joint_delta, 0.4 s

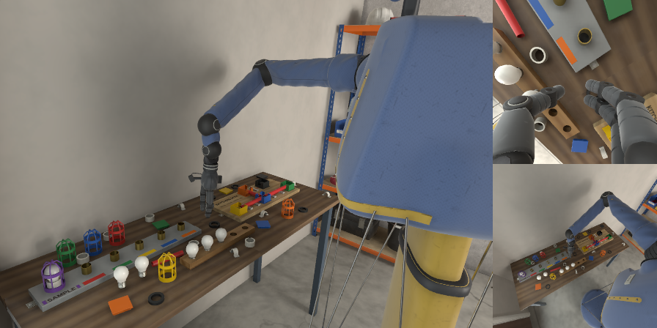R joints 88 41 -117 112 -61 -14 -138, 657 -214 114, 5 2 -100, 43 -90 0, 36, tips 0 -30 177, 15 28 178, -15 28 178. Torso joints 912. Base. Camera 239 964 744, 21 -92 -32, -97 -23 5

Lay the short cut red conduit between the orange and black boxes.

R493382521440504522405500t500501500i500500500m500500500 T498 B500500500
